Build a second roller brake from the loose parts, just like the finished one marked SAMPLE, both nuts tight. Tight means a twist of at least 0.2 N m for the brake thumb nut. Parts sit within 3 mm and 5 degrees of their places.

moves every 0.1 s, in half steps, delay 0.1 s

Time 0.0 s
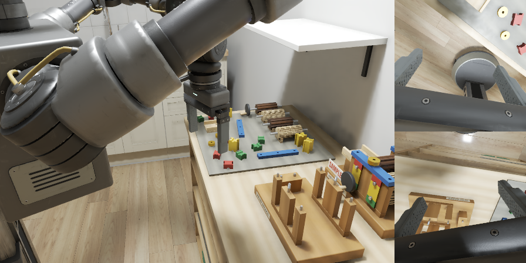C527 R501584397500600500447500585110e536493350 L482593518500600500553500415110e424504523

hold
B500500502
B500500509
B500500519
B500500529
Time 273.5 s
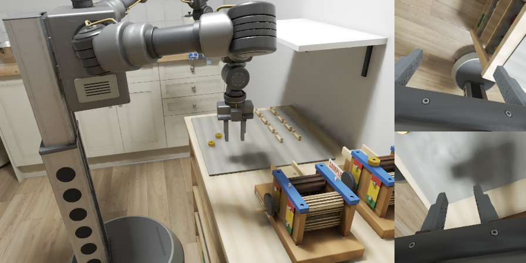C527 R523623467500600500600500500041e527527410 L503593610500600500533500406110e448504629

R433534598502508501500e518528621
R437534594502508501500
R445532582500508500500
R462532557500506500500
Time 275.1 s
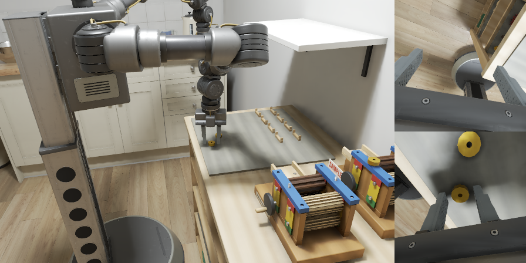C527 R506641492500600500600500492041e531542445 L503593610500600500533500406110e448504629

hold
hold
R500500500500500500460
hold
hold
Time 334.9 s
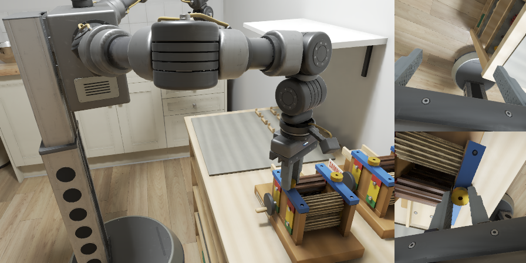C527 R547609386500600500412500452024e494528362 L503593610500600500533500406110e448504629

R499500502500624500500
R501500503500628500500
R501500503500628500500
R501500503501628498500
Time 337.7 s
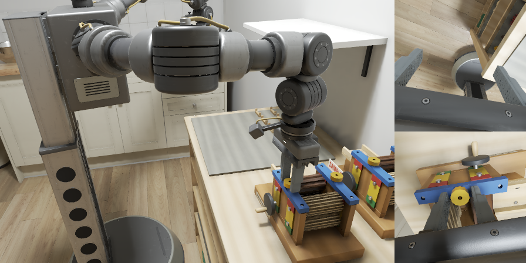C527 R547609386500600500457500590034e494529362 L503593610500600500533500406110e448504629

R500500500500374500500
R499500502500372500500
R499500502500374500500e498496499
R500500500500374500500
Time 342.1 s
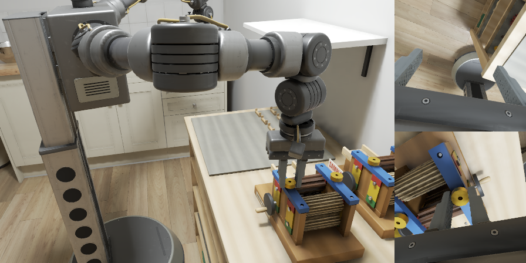C527 R547609386500600500401500515024e494528362 L503593610500600500533500406110e448504629

R501500503500626500500
R501500503500626500500
R501500503500626500500
R501500503500626500500e500498500
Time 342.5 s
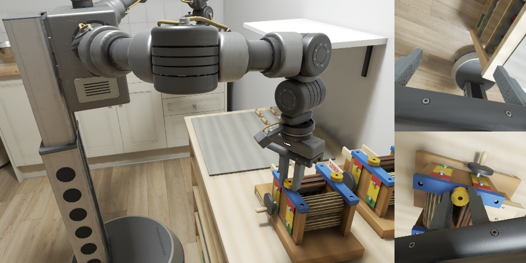C527 R547609386500600500456500590024e494529362 L503593610500600500533500406110e448504629

R502500501500626500500
R502500501500626500500
R502500501500616500500
R502500501500596500500
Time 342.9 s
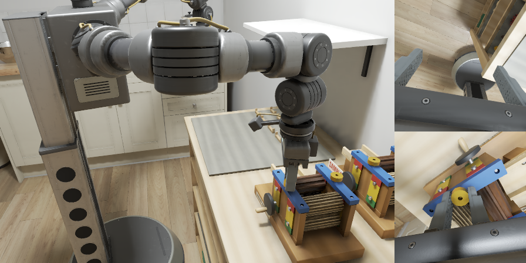C527 R547609386500600500538500593024e494529362 L503593610500600500533500406110e448504629

R502500501500562500500
R502500501500530500500
hold
hold
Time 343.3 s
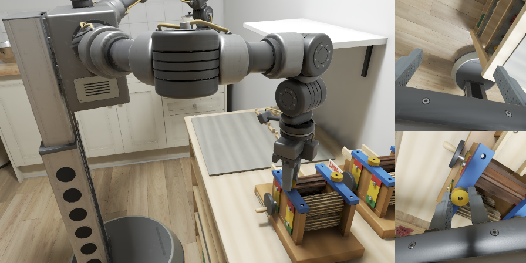C527 R547609386499600500562500578024e494530362 L503593610500600500533500406110e448504629

R502500501500500500510
hold
hold
R500500500
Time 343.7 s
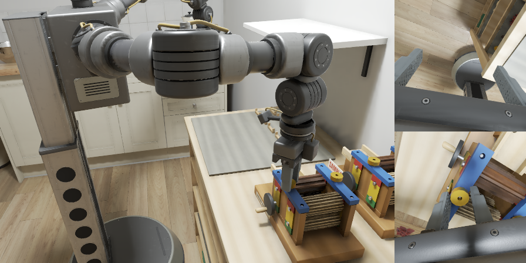C527 R547609386500600500563500578034e494530362 L503593610500600500533500406110e448504629

hold
R498500499500482500500
R498500499500454500500e498492499
R500500500500420500500
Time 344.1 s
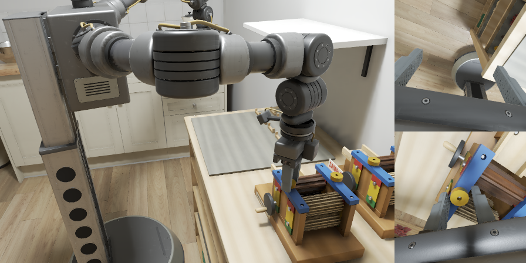C527 R547609386499600500556500583034e494530362 L503593610500600500533500406110e448504629

R500498500500394500500
R500500500500380500500
R500500500500376500500
R500500500500374500500e496492498
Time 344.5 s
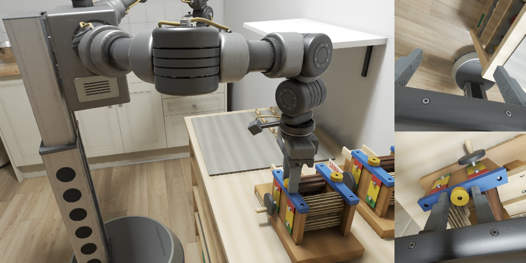C527 R547609386500600500488500599034e494529362 L503593610500600500533500406110e448504629

R500500500500374500500
R500498500500372500500
R499498502500374500500
R499500502500374500500e498494499
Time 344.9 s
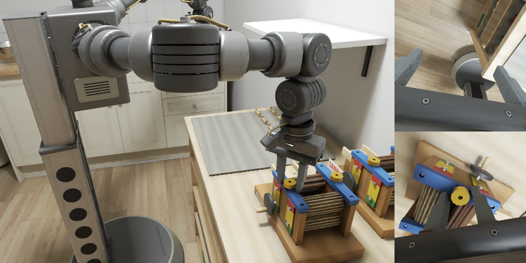C527 R547609386500600500411500546034e494528362 L503593610500600500533500406110e448504629

R500500500500374500500
R500500500500374500500
R500500500500374500500e496492498
R500500500500372500500
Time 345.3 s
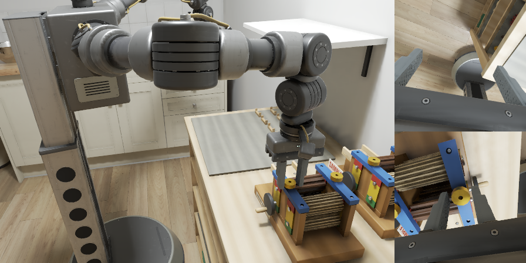C527 R547609386500600500404500473034e494527362 L503593610500600500533500406110e448504629

R500498500500374500500
R500500500500374500500
R498500499500376500500e496492498
R498500499500374500500
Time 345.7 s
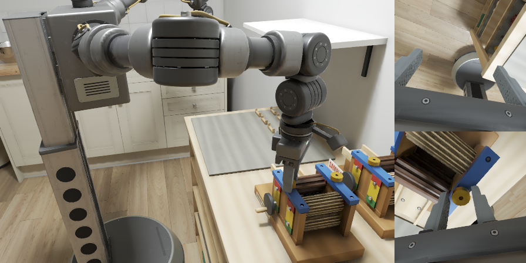C527 R547609386500600500458500409034e494526362 L503593610500600500533500406110e448504629

R500498500500372500500
R499500502500374500500
R500500500500374500500e501490503
R500500500500374500500
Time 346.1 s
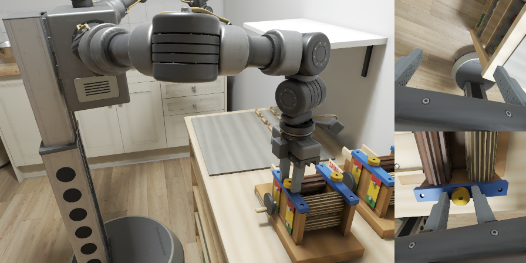C527 R547609386500600500551500414034e494525362 L503593610500600500533500406110e448504629

R500498500500374500500
R500500500500374500500
R500500500500374500500e499490502
R500500500500386500500
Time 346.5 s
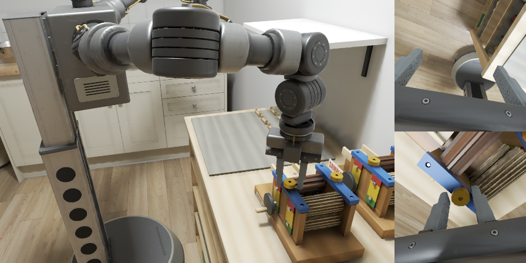C527 R547609386500600500596500472034e494524363 L503593610500600500533500406110e448504629

R500498500500406500466
R500498500502436501500
hold
R500500500500492500500
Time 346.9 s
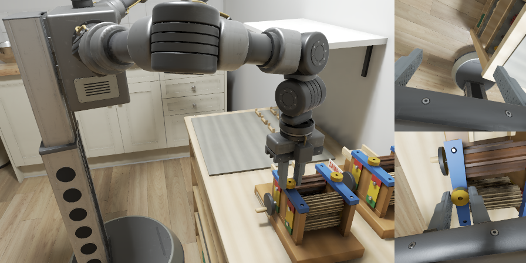C527 R547609386500600500596500529026e494522363 L503593610500600500533500406110e448504629

hold
R500500500500518500500
R500500500500546500500
R500500500500580500500
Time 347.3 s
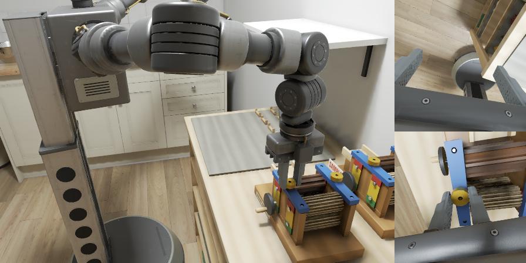C527 R547609386500600500597500523025e494522363 L503593610500600500533500406110e448504629

R500500500500606500500e502502501
R500500500500622500500
R500500500500626500500
R500500500500624500500
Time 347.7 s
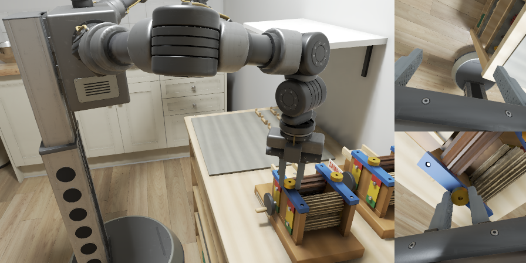C527 R547609386500600500588500453025e494523363 L503593610500600500533500406110e448504629

R500500500500626500500e497506496
R500500500500628500500
R499500502500626500500
R499500502500626500500
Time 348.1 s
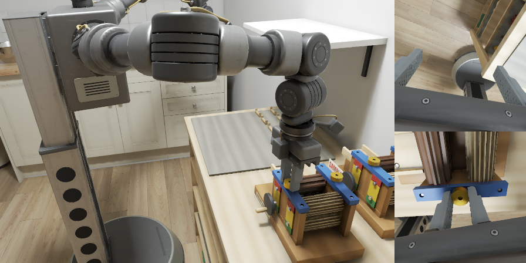C527 R547609386500600500511500401024e494525362 L503593610500600500533500406110e448504629

R499500502500626500500e500502500
R499500502500628500500
R499500502500626500500
R499500502500626500500
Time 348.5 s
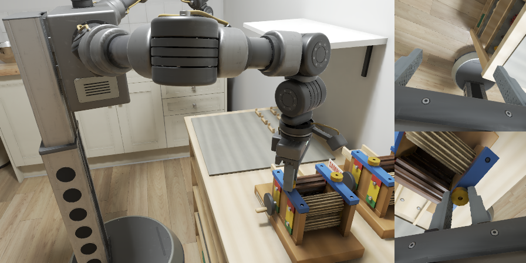C527 R547609386500600500432500427024e494526362 L503593610500600500533500406110e448504629

R499500502500626500500e502502501
R499502502500628500500
R499502502500626500500
R499502502500626500500
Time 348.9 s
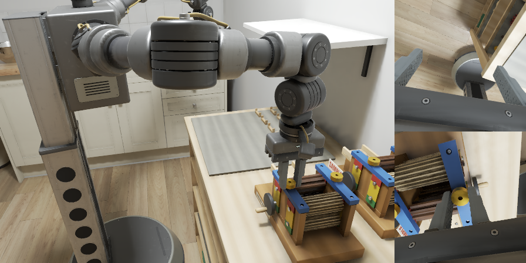C527 R547609386500600500400500494024e494527362 L503593610500600500533500406110e448504629

R501502503500624500500
R501502503500626500500e500498500
R501502503500626500500
R501502503500626500500
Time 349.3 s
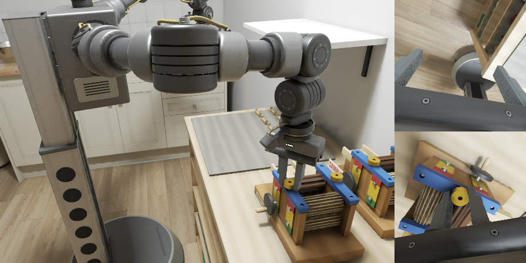C527 R547609386500600500430500571024e494528362 L503593610500600500533500406110e448504629

R501502503500626500500
R502502501500626500500
R502502501500626500500e500500500
R502502501500614500500
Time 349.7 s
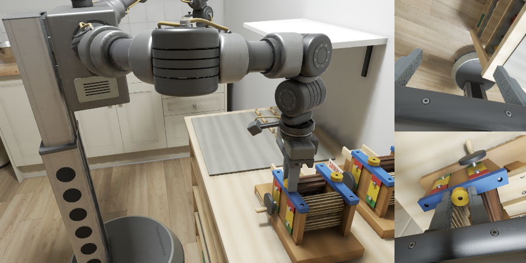C527 R547609386500600500509500600024e494529362 L503593610500600500533500406110e448504629

R502502501500594500500
R502502501500564500500
hold
R502502501500508500500
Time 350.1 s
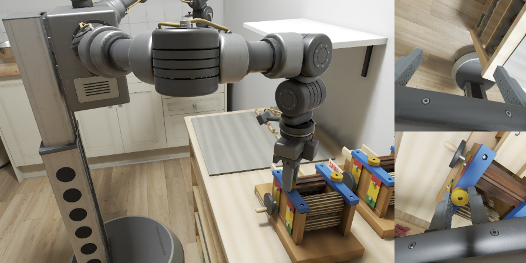C527 R547609386499600500562500579024e494529362 L503593610500600500533500406110e448504629

hold
hold
R500500500
hold
hold
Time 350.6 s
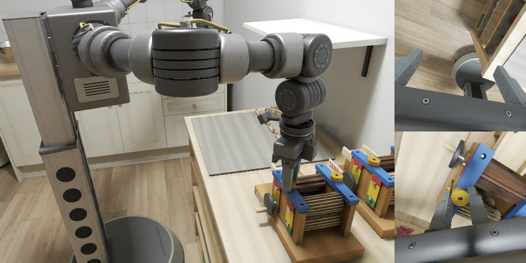C527 R547609386499600500562500578024e494529362 L503593610500600500533500406110e448504629

hold
R502500501500500500510
hold
hold
hold
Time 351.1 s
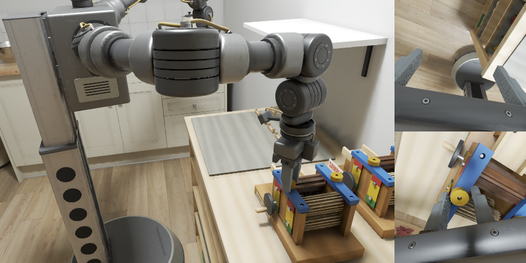C527 R548609386500600500562500578034e494529362 L503593610500600500533500406110e448504629

R498500499500496500500
R498500499500474500500
R500500500500444500500
R500500500500412500500
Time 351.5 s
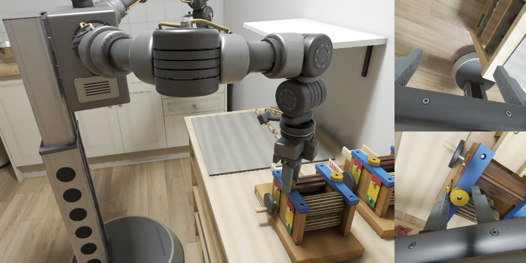C527 R547609386500600500558500582034e494529362 L503593610500600500533500406110e448504629

R500500500500390500500
R498500499500378500500e496492498
R499500502500374500500
R499498502500374500500
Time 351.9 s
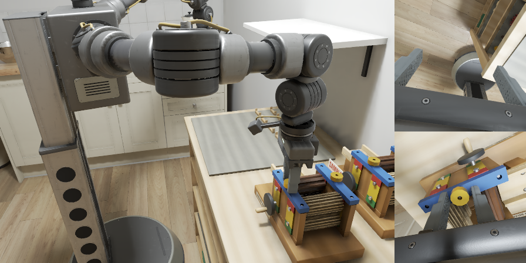C527 R547610386500600500492500600034e494529362 L503593610500600500533500406110e448504629

R499500502500374500500
R500500500500374500500
R500500500500372500500e498494499
R500500500500374500500
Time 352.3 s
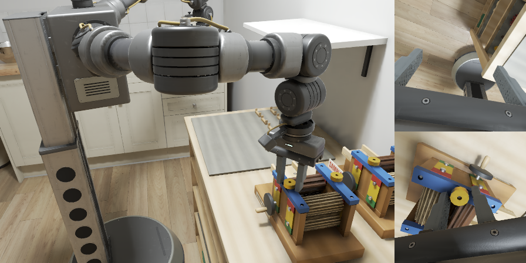C527 R547610386500600500419500559034e494529362 L503593610500600500533500406110e448504629

R500500500500372500500
R500500500500374500500e498494499
R500500500500374500500
R500498500500374500500
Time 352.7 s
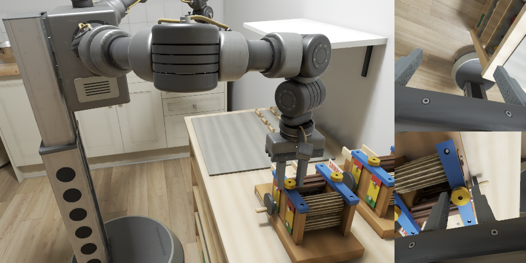C527 R547610386500600500406500467034e494527362 L503593610500600500533500406110e448504629

R500500500500374500500e501490503
R500500500500374500500
R500498500500374500500
R499498502500374500500
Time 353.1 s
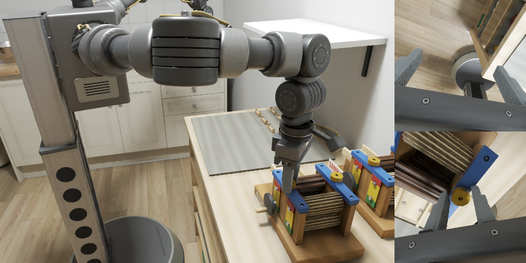C527 R547610386500600500464500407034e494526362 L503593610500600500533500406110e448504629

R500498500501372498500
R500500500500372500500e501490503
R500500500500374500500
R500500500500374500500
